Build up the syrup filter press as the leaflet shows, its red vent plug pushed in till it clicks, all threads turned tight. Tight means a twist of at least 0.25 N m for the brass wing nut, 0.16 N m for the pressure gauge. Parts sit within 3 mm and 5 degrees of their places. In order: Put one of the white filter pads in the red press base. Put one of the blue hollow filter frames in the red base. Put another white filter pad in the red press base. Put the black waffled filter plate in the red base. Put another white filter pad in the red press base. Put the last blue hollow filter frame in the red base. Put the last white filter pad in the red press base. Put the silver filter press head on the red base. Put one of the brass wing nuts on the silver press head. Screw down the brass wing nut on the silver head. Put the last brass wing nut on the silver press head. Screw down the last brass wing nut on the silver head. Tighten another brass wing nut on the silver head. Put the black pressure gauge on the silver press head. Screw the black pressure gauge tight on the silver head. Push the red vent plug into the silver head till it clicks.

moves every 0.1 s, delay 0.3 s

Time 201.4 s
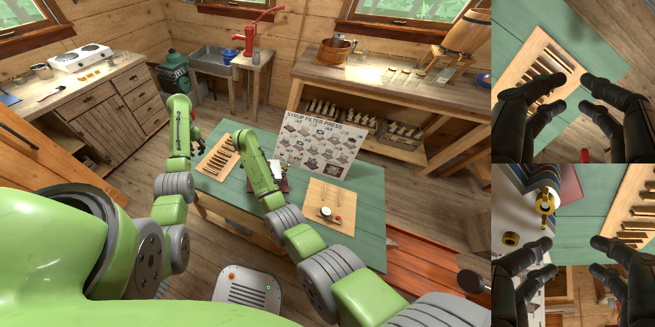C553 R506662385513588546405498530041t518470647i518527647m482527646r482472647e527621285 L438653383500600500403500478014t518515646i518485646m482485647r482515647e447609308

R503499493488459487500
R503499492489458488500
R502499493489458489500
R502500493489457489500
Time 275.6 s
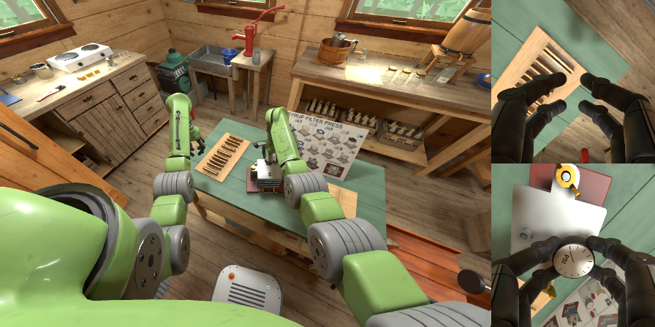C554 R529665380500600500476500597026t519480646i518522646m482523646r482479646e539603303 L438652383500600500403500478014t518515646i518485646m482485647r482515647e447608308

R502498498500518500500
R502498498500513500500
hold
hold
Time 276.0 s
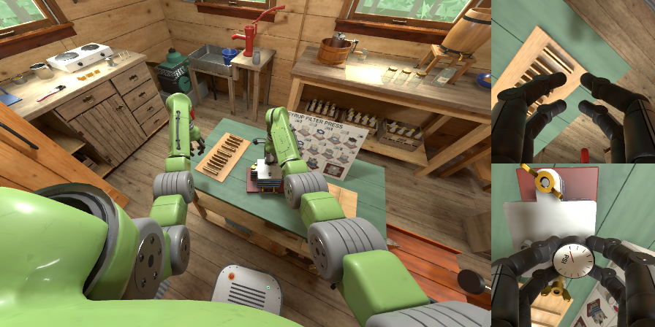C554 R529665380500600500504500600026t519480646i518522646m482523646r482479646e540603303 L438652383500600500403500478014t518515646i518485646m482485647r482515647e447608308

Rt499516494i501475490m501474490r501525490
Rt499508497i500488496m500488496r500512496
Rt500499500i500500501m500500501r500500501
Ri500501500m500501500r500499500
Rt500499500i500502500m500502500r500499500
Rt500499499i500502499m500502499r500499499
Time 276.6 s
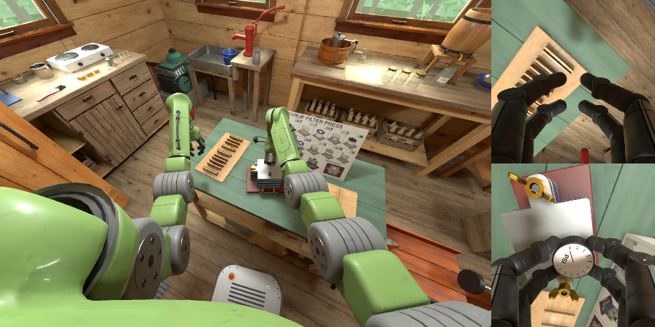C554 R529665380500600500516500599028t519479646i518522646m482523646r482478646e540603303 L439652383500600500403500478014t518515646i518485646m482485647r482515647e447608308

R501499498t500497499i500503499m500504499r500497499
Rt499495500i500505500m500505500r500495500
Rt499494500m500503500
Rt499497501i500502501m500501501
hold
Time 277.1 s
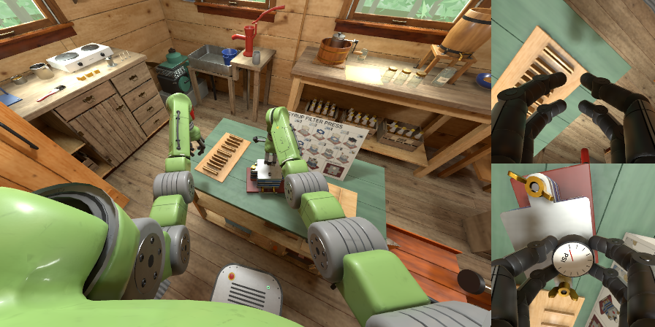C554 R529665381500600500516500599034t520475646i518526646m482526646r482475646e540603304 L438652383500600500403500478014t518515646i518485646m482485647r482515647e447608308

R501499497500492500500
R501499497500480500500
R501499498501468500500
R501499498501460500500
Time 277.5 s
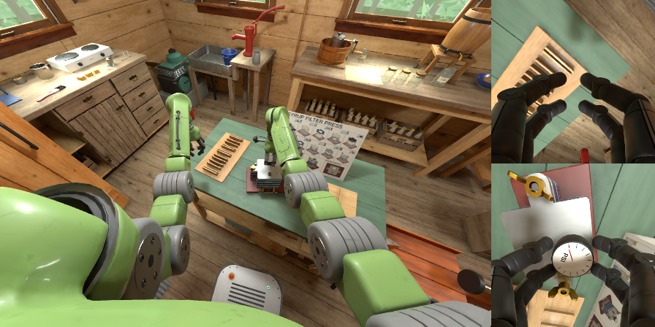C554 R529665381500600500515500599043t519471646i518529647m482529646r482471647e539603304 L438652383500600500403500478014t518515646i518485646m482485647r482515647e447608308

R501499498500457500500
R500499498500457500500
R500498498500456500500
R501499497500456500500
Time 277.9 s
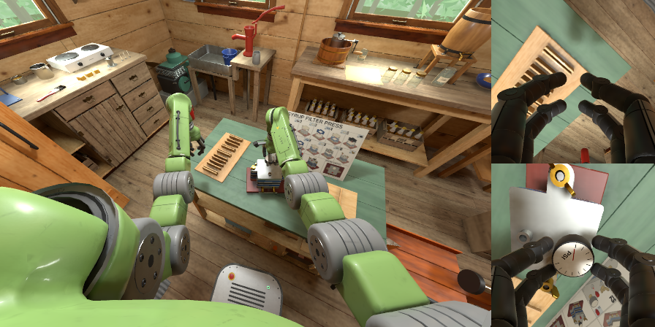C554 R529665381500600500472500596042t518471647i518529647m482529647r482471647e539603303 L438652383500600500403500478014t518515646i518485646m482485647r482515647e447608308

R501499498500461500500
R501499498500467500500
R501499498500474500500
R501499498500479500500
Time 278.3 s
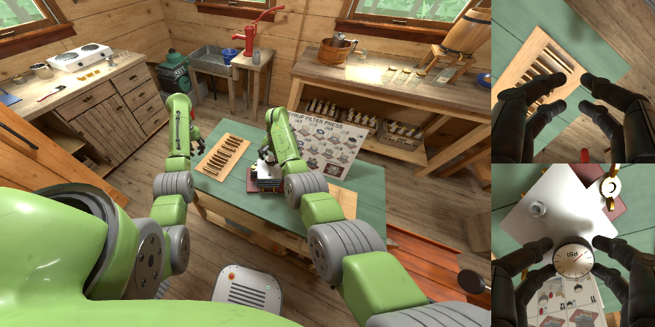C554 R529665380500600500419500558042t518471647i518529647m482529647r482471647e539602303 L438652383500600500403500478014t518515646i518485646m482485647r482515647e447608308

R501499498500487500500
R501499498500495500500
hold
hold
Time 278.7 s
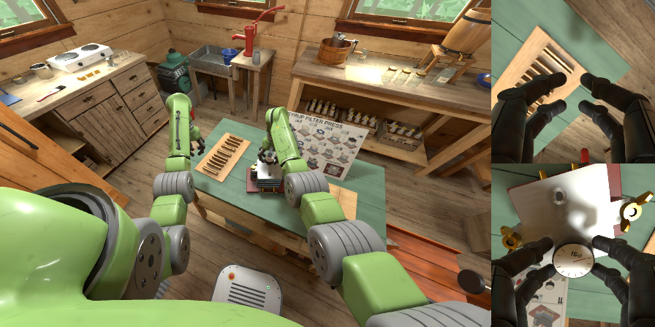C554 R529665381500600500402500520042t518471647i518529647m482529647r482471647e539602303 L438652383500600500403500478014t518515646i518485646m482485647r482515647e447608308

Rt500504500i500496500m500496500r500504500
Rt500505500i500495500m500495500r500505500
Rt500505500i500495500m500495500r500505500
Rt500505500i500495500m500495500r500505500
Rt500505500i500494500m500499500r500505500
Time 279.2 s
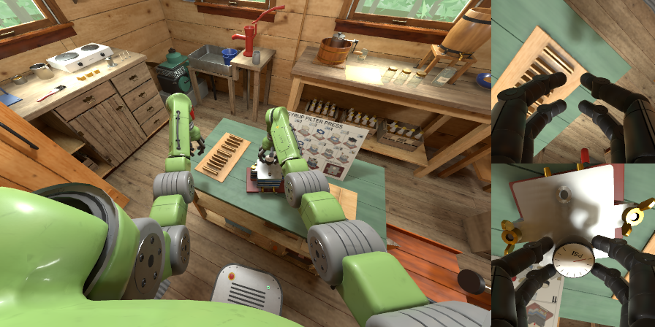C554 R529665381500600500401500515041t518472647i518528647m482528647r482472647e539601304 L438652383500600500403500478014t518515646i518485646m482485647r482515647e447608308

Rt500502499i500497499m500497499r500502499
Rt500509496i500486495m500485495r500513495
Rt500515494i500477491m500476491r500521492
R501498498500503500500
R501498498500514500500r500521493
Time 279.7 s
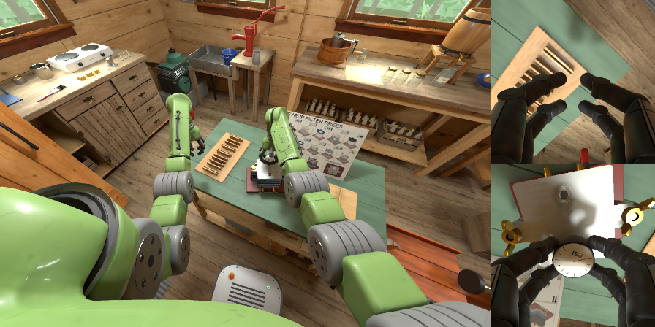C554 R529665381500600500401500515032t519477647i518524647m482525647r482477647e539601304 L438652383500600500403500478014t518515646i518485646m482485647r482515647e447608308

R501498498501524500500t500515495r500521492
R501498498501528500500i500478492m500478492r500522492
R501498498500528500500i500477491m500477491
R501498498500524500500t499516494r500523491
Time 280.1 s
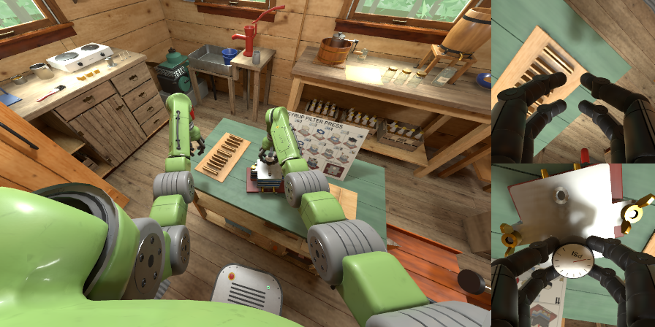C554 R529665380500600499403500524028t519478646i518522646m482522646r482478646e539601303 L438652383500600500403500478014t518515646i518485646m482485647r482515647e447608308

R501498498500520500500i500476490m500476490
R501498498500519500500r500524491
R501498498500518500500t500517494i500475490m500475490r500524490
R501498498501518500500r500525490
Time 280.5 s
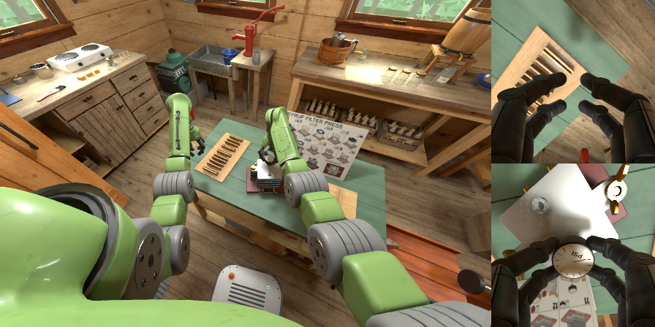C554 R529665380500600500420500560028t519478646i518522646m482522646r482478646e539602303 L438652383500600500403500478014t518515646i518485646m482485647r482515647e447608308

R501498498501518500500t500518493i500474489m500474489
R501498498500518500500t499518493r500526489
R501498498500518500500i500473489m500473489
R501498498500518500500r500527489
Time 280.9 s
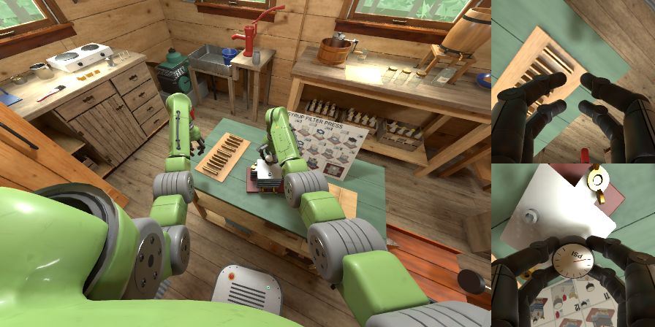C554 R529665380500600500440500580028t519478646i518522646m482522646r482478646e539602303 L438652383500600500403500478014t518515646i518485646m482485647r482515647e447608308

R501498498500518500500t499519492i500472488m500472488r500527488
R501498498501518500500r500528488
R501498498501519500500
R501497498500519500500
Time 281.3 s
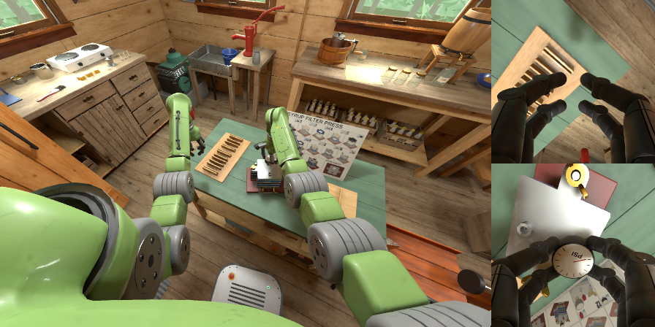C554 R529665380500600500464500593028t519478646i518522646m482522646r482478646e539602303 L438652383500600500403500478014t518515646i518485646m482485647r482515647e447608308

R501497498500518500500
R501498498500518500500
R501497498500516500500
R501497498501509500500
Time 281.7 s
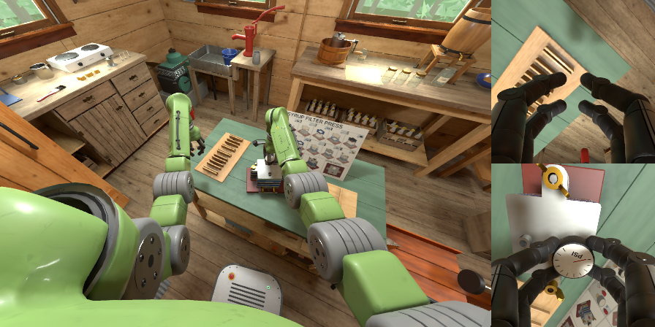C554 R529665380500600500492500600027t519478646i518522646m482522646r482479646e539603303 L438652383500600500403500478014t518515646i518485646m482485647r482515647e447608308

hold
hold
Rt500513495i500481493m500481493r500519493
Rt500503499i500495499m500495499r500505499
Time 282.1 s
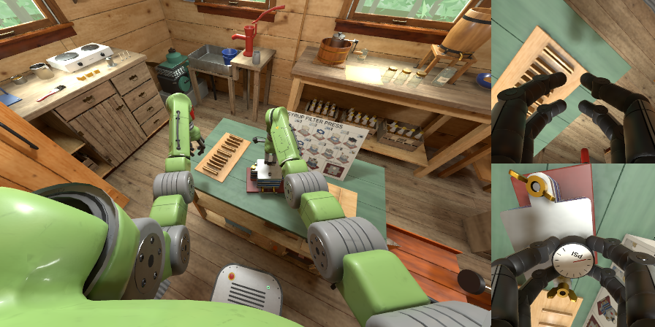C554 R529665380500600500514500599027t519478646i518522646m482522646r482478646e539603303 L438652383500600500403500478014t518515646i518485646m482485647r482515647e447608308

Rt500499500i500501500m500501500r500499500
Rt500499500i500501500m500501500r500499500
Rt500499500i500502500m500502500r500499500
Rt500498500i500502500m500502500r500499500
Rt500497500i500504500m500504500r500497500
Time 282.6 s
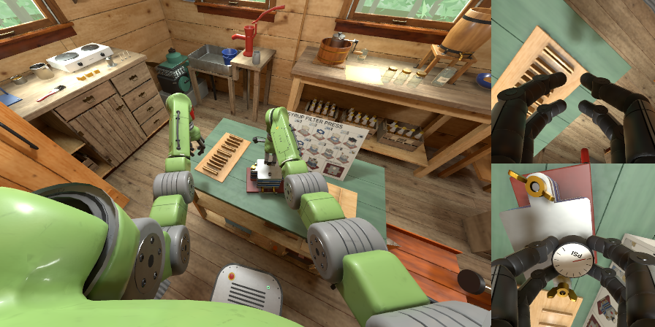C554 R529665381500600500514500599031t519476646i518523647m482523646r482476646e539603303 L438652383500600500403500478014t518515646i518485646m482485647r482515647e447608308

Rt499497499r500497499
R501500497i500502499
Rt500499500i500501500r500498500
R501499498500496501500t500499501i500501500m500501500
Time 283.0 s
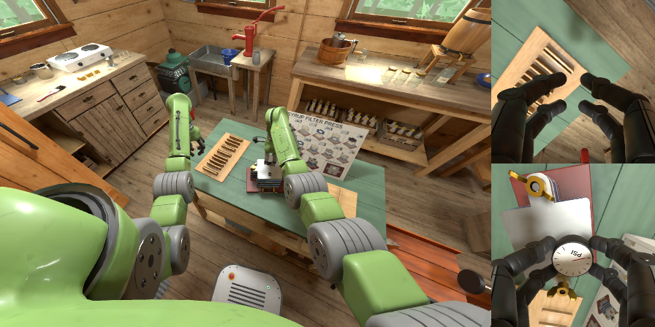C554 R529665381500600500514500599037t519473646i518526647m482526647r482474647e539603303 L438652383500600500403500478014t518515646i518485646m482485647r482515647e447608308

R501499498500486501500
R501499498500474500500
R501499497500464500500
R501499497500459500500
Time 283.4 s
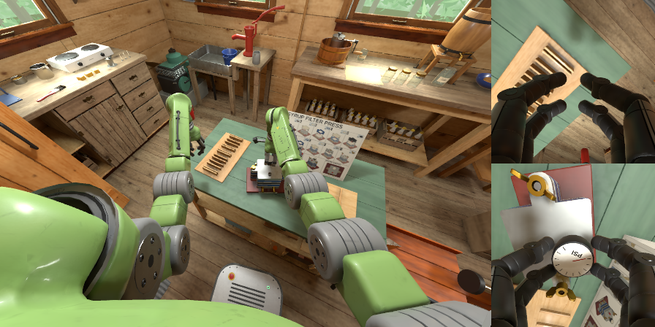C554 R529665381499600500508500600041t519472646i518528646m482528647r482472646e539603303 L438652383500600500403500478014t518515646i518485646m482485647r482515647e447608308

R501500497500457500500
R501499498500456500500
R501499498500456500500
R501498498500458500500
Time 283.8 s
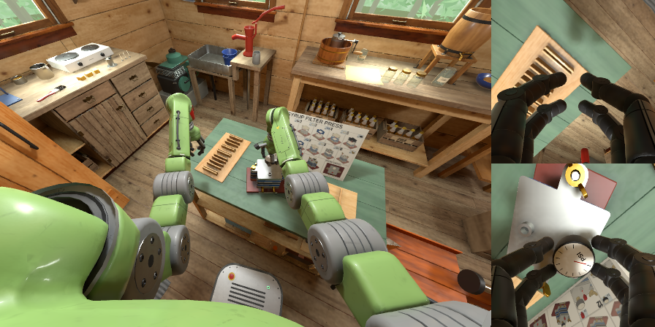C554 R529665380500600500455500589041t518471647i518528646m482529647r482471646e540603303 L438652383500600500403500478014t518515646i518485646m482485647r482515647e447608308

R501498498501464500500
R501499498501471500500
R501499498500477500500
R501499498500482500500
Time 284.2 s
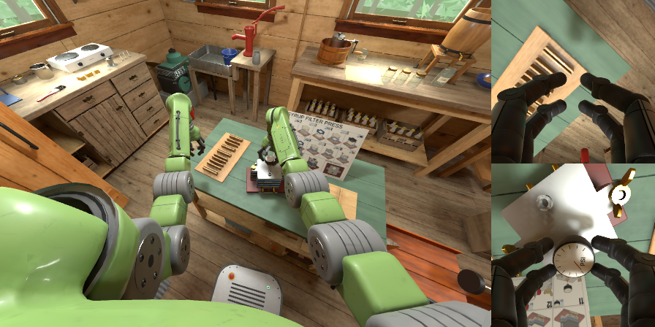C554 R529665380500600500411500545041t518471647i518528646m482529647r482471646e539602303 L438652383500600500403500478014t518515646i518485646m482485647r482515647e447608308

R500499498500491500500
hold
R501499498500500500500
hold
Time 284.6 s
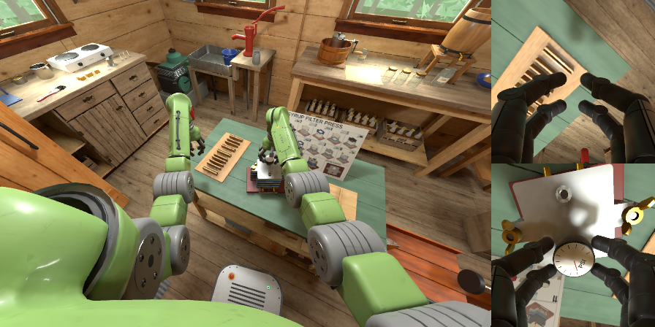C554 R529665381500600500401500514041t518471647i518528646m482529647r482471646e539602303 L438652383500600500403500478014t518515646i518485646m482485647r482515647e447608308

Rt500504500i500496500m500496500r500503500
Rt500505500i500495500m500495500r500504500
Rt500505500m500495500r500504500
Rt500505500i500495500m500495500r500504500
Rt500501500i500501500m500499500r500504500
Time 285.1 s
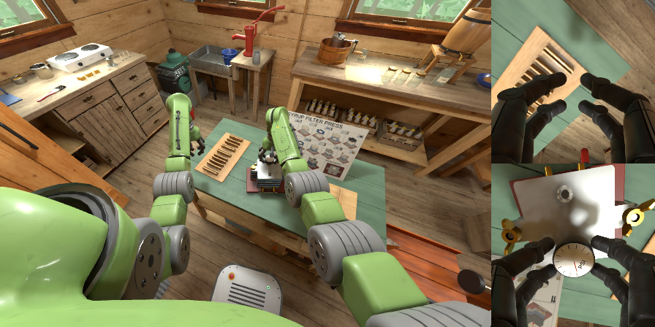C554 R529665381500600500401500514038t518473647i518527646m482527647r482473646e539601303 L438652383500600500403500478014t518515646i518485646m482485647r482515647e447608308

Ri500501500m500501500r500504500
Rt500503499i500496499m500496499r500502500
Rt500511496i500484495m500484495r500512496
Rt500516494i500475491m500475491r500520492
Rt500515495i500477492m500477492
R501498498500503500500i500479493r500519493
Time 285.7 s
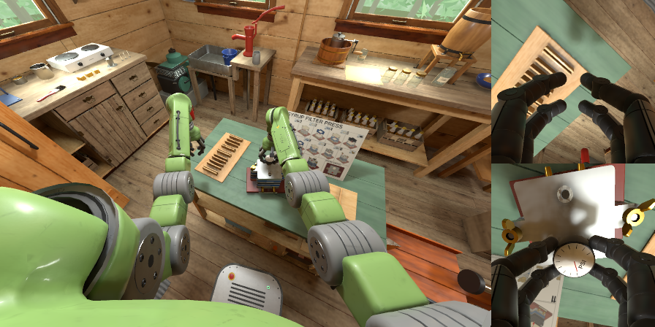C554 R529665381500600500401500514032t518477647i518525647m482525647r482477647e539601304 L438652383500600500403500478014t518515646i518485646m482485647r482515647e447608308

R501498497500514500500m500479492
R501498497500524500500
R501498498500528500500t500515495i500479492r500520493
R501498498501528500500t500517494i500476491m500476491r500523492
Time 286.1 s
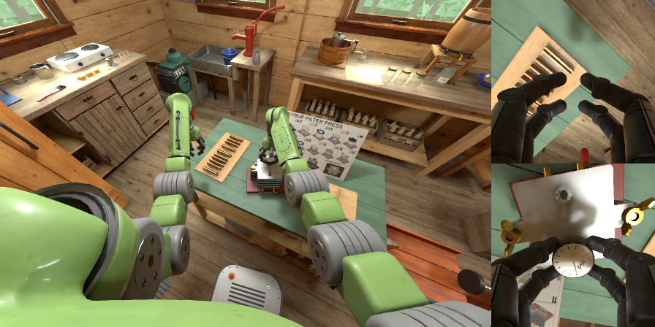C554 R529665380500600500402500518028t519478646i518523646m482522646r482478646e539601303 L438652383500600500403500478014t518515646i518485646m482485647r482515647e447608308

R501498497501525500500t499514495i500480493m500479493r500519493
R501498498500521500500
R501498498500518500500t499516494i500477491m500477491r500521492
R501498498500518500500m500476490
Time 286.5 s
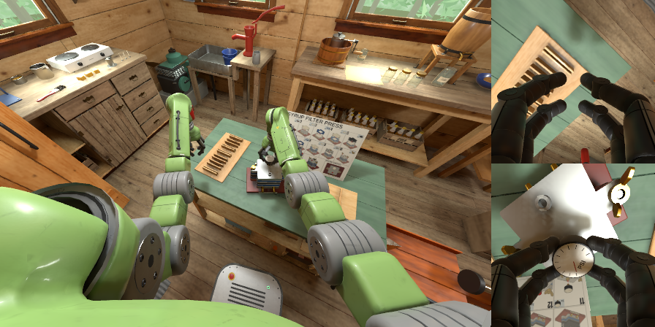C554 R529665380500600500417500556028t519479646i518523646m482522646r482479646e539602303 L438652383500600500403500478014t518515646i518485646m482485647r482515647e447608308

R501498498500518500500t500518493i500474490m500474489r500524490
R501498498500518500500t500520492i500472488m500471487r500526488
R501498498500519500500r500527488
R501498498500519500500i500472488
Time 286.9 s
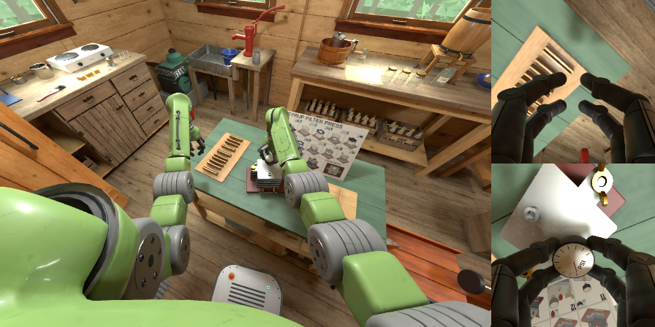C554 R529665380500600500436500577028t519478646i518522646m482522646r482479646e539602303 L438652383500600500403500478014t518515646i518485646m482485647r482515647e447608308

R501498498501519500500
R501498498501519500500
R501498498500519500500
R501499498500500500500
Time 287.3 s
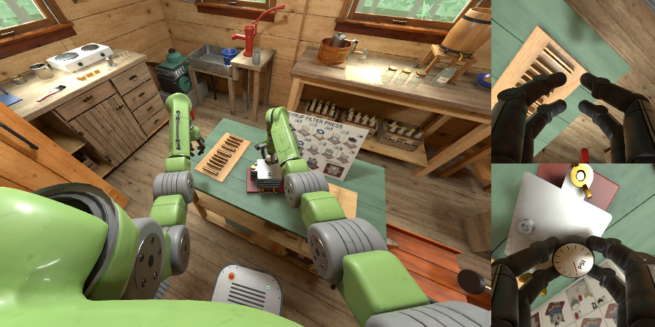C554 R529665380500600500459500591028t519478646i518522646m482522646r482479646e539602303 L438652383500600500403500478014t518515646i518485646m482485647r482515647e447608308

hold
hold
hold
hold
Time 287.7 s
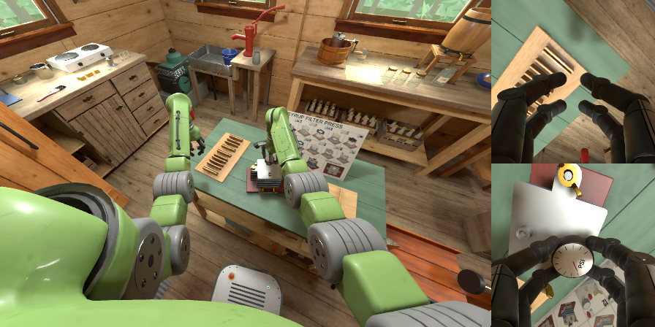C554 R529665381500600500468500595026t520479646i518521646m482521646r482479646e539603303 L438652383500600500403500478014t518515646i518485646m482485647r482515647e447608308

Rt499518493i501474489m501475490r501526489
Rt499509497i500487496m500487496r500513496
Rt500499500i500500501m500499500r500500501
Ri500501500m500501500r500499500
Rt500499500i500501500m500501500r500499500
Rt500498499i500501499m500502499r500498499
Rt500497500i500502500m500503500r500497500
Rt499492500i500506500m500508500r500493500
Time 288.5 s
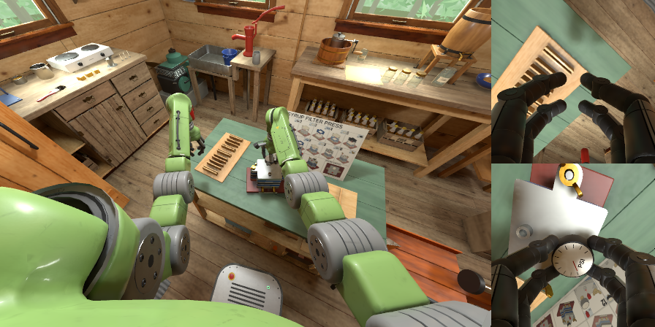C554 R529665381500600500469500595031t520477646i518524647m482523646r482477646e539603303 L438652383500600500403500478014t518515646i518485646m482485647r482515647e447608308

Rt498493501i500507500m500509501r500492501
Ri500505500m500506500r500495500
Rt499499500i500502500m500502500r500498500
R501498498
hold
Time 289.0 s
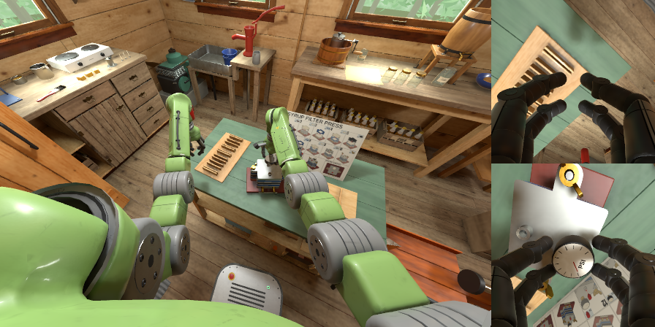C554 R529665381500600500469500595045t519470646i518530646m482531646r482470647e539603303 L438652383500600500403500478014t518515646i518485646m482485647r482515647e447608308

R501493498
R501486497
R504480495
R511475490500501500500
R522479482500503500500
R533489473500503500500
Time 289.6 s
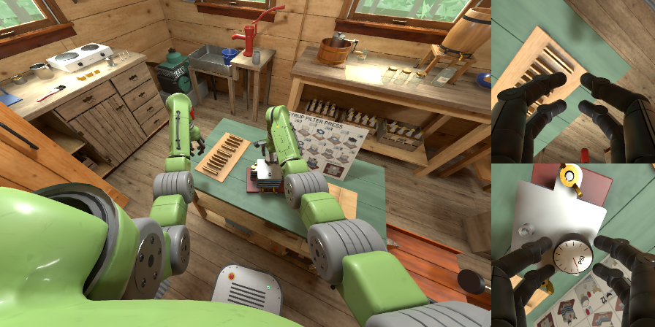C554 R529662380500600500469500595046t519469646i518531646m482531646r482469646e539603303 L438652383500600500403500478014t518515646i518485646m482485647r482515647e447608308

R541497467499503500500
R543500465499504500500
R543501465499504500500
R543501465498503500500
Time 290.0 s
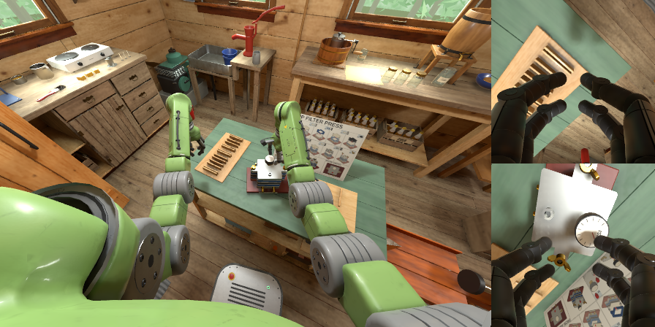C554 R538655374500600501471499596046t519469646i518531646m482531646r482469646e544609297 L438652383500600500403500478014t518515646i518485646m482485647r482515647e447608308

R543500466498503500500
R544500466499504499500
R544501466499504499500
R543501466499503500500
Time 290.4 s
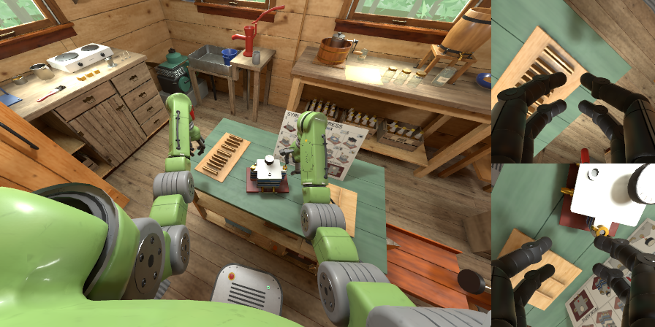C553 R556655359499600501476498597046t519469646i518531646m482531646r482469646e552618285 L438652383500600500403500478014t518515646i518485646m482485647r482515647e447608308

R543500466498503500500
R544500465498504499500
R543501466499504499500
R542502466499503500500
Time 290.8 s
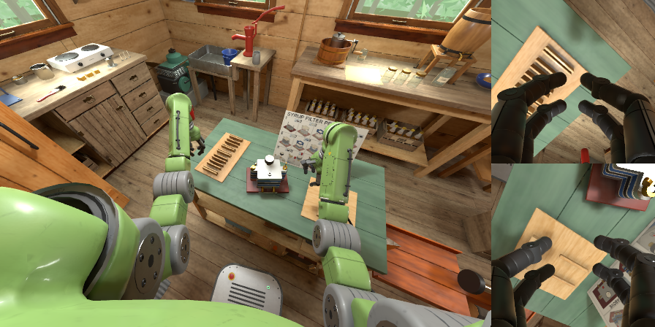C553 R574655345499600502482498598046t519469646i518531646m482531646r482469646e559621274 L438652383500600500403500478014t518515646i518485646m482485647r482515647e447608308

R538510469499503500500
R532522474499503500500
R526534479499503499500
R522542483500504499500
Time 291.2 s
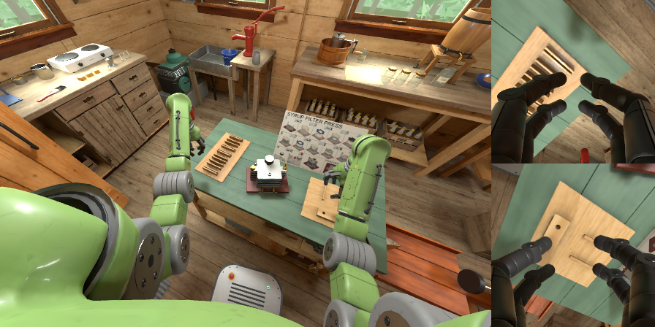C553 R592655331499600501487499599046t519469646i518531646m482531646r482469646e564621264 L438652383500600500403500478014t518515646i518485646m482485647r482515647e447608308

R519547485500504499500
R518547485500504499500
R516540486500503500500
R512530489
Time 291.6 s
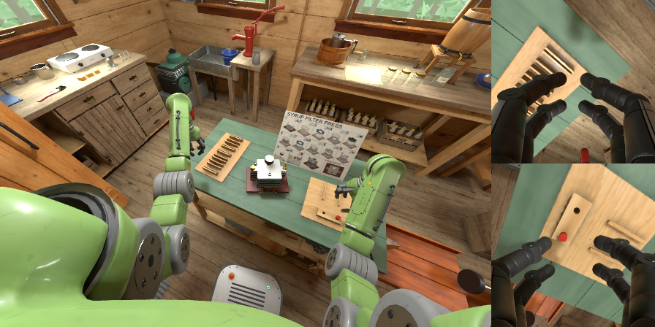C553 R604669322499600500492500600046t519469646i518531646m482531646r482469646e566630259 L438652383500600500403500478014t518515646i518485646m482485647r482515647e447608309

R507518493501501499500
hold
hold
hold
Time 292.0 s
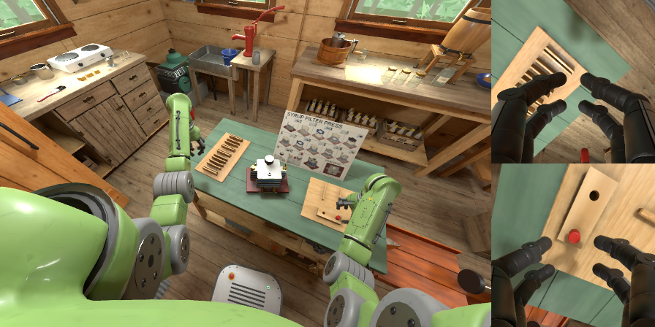C553 R611686316499600500496500600046t519469646i518531646m482531646r482469646e567637255 L438652383500600500403500478014t518515646i518485646m482485647r482515647e447608308

R500500499
R500501499500499500500t500503500i500497500m500497500r500503500
R501503501500496500500t500504500i500495500m500496500r500505500
R502506503500492500500t500504500m500496500
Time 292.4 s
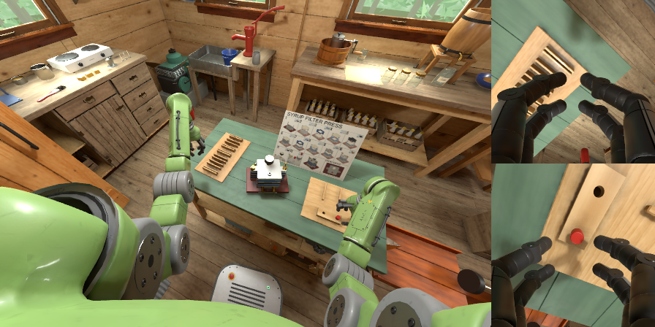C553 R612688316500600500496500600046t519469646i518531646m482531646r482469646e566637254 L438652383500600500403500478014t518515646i518485646m482485647r482515647e447608309

R502510505500489500500t500504500i500495500m500496500r500505500
R502513504500488500500m500496500
R501513502t500505499i500492498m500493498r500508498
R500510500500498499500t500501500i500499500m500499500r500501500
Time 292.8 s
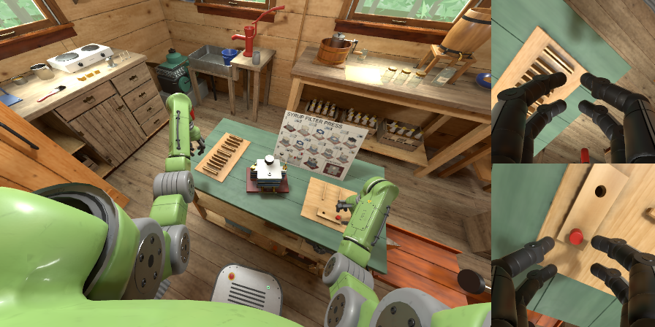C553 R612690317500600500490500600039t519473646i518527646m482528646r482473646e567637255 L438652383500600500403500478014t518515646i518485646m482485647r482515647e447608309

R499507499t500505499i500492498m500493499r500507498
R500505499t500499501i500502501m500501501r500497501
R500502499m500501501
hold
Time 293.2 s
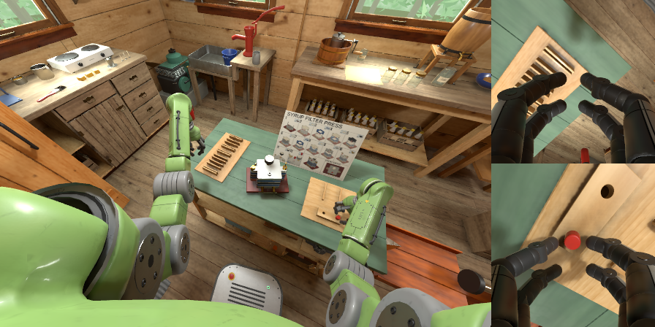C553 R613695318500600500479500598028t519477646i518521646m482523645r482479645e567638256 L438652383500600500403500478014t518515646i518485646m482485647r482515647e447608308

Rt500498501i500504502
Rt500498500i500504501
Rt500502500i500499501m500497500r500503500
Rt500505500i500496500m500495500r500504500
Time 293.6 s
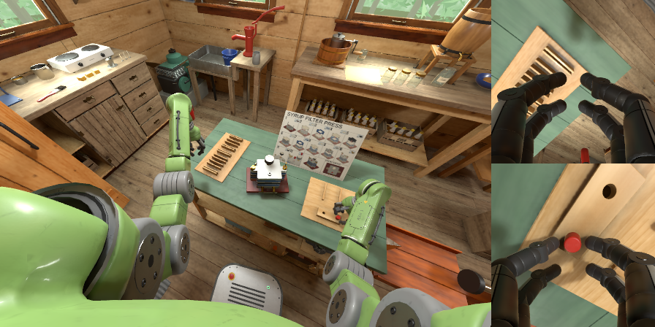C553 R613697318500600500479500598028t519477646i518521646m482523646r482476646e567638256 L438652383500600500403500478014t518515646i518485646m482485647r482515647e447608309

Rt500504500r500504500
Rt500504500i500496500m500495500r500504500
Rt500505500i500496500m500495500r500504500
Ri500499500m500495500r500504500
Rt500505500i500501500m500495500r500504500
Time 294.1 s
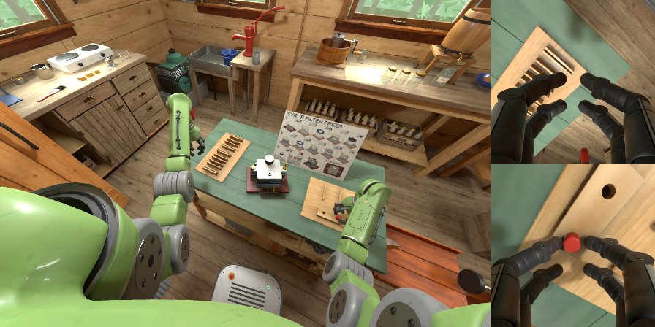C553 R613697318500600500479500598022t519481646i518519646m482519646r482480646e567638256 L438652383500600500403500478014t518515646i518485646m482485647r482515647e447608309

Rt500505500m500495500r500504500
Rt500505500m500495500r500504500
Rt500499500m500495500r500504500
Rm500495500r500504500
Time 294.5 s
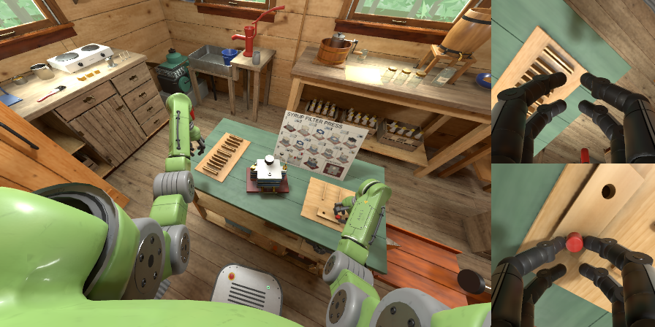C553 R613696318500600500479500598017t519486647i518519646m482514647r482484646e567638256 L438652383500600500403500478014t518515646i518485646m482485647r482515647e447608309

Rm500495500r500505500
Ri500501500m500495500r500505500
Rr500505500
Rr500505500
